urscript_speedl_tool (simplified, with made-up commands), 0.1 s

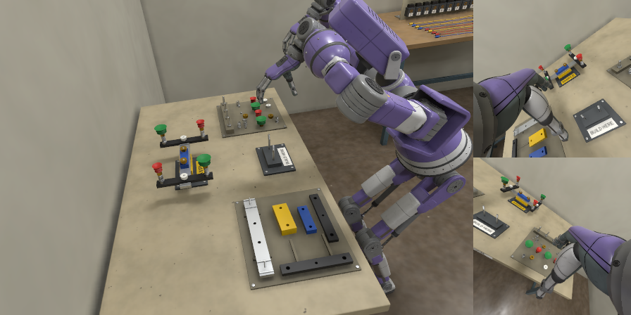R 224 518 1419, 0 100 -2, -99 0 -14, 96, tips 15 -12 123, 21 106 124, 4 106 125, -13 107 122. L 89 515 1012, 0 100 0, 99 0 13, 96, tips 15 12 123, 21 -106 124, 4 -106 125, -13 -107 122. Base. Camera 825, -6 60 80, 100 9 0

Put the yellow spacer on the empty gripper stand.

right: speedl(in_tool([-0.013, 0.023, 0.016, -0.02, 0.09, 0.00]), a=5)
right: rq_move(0)
right: set_thumb([0.000, 0.000, 0.000])
right: set_index([0.000, 0.000, 0.000])
right: set_middle([0.000, 0.000, 0.000])
right: set_ring([0.000, 0.000, 0.000])
left: speedl(in_tool([0.000, 0.000, 0.000, 0.00, 0.00, 0.00]), a=5)
left: rq_move(0)
left: set_thumb([0.000, 0.000, 0.000])
left: set_index([0.000, 0.000, 0.000])
left: set_middle([0.000, 0.000, 0.000])
left: set_ring([0.000, 0.000, 0.000])
set_base([0.000, 0.000, 0.00])
